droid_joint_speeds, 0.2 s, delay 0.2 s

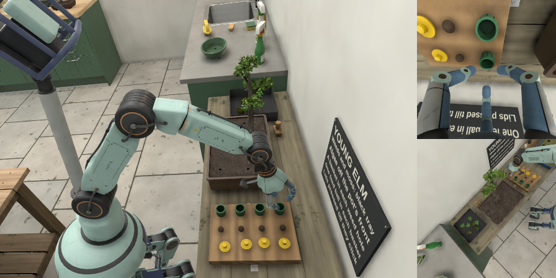R joints 28 22 91 2 40 -57, 503 -292 104, 22 -20 -95, 86 50 10, 44, tips 0 -30 147, 26 15 146, -26 15 146. Torso joints 160. Base. Camera 118 -694 911, 28 68 -68, 87 -47 -12

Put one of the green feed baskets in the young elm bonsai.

[-0.01, 0.13, 0.07, 0.00, -0.20, 0.01, 0.69, 0.000, 0.000, 0.000, 0.000, 0.000, 0.000, 0.000, 0.000, 0.000, 0.000, 0.000, 0.000, 0.00]
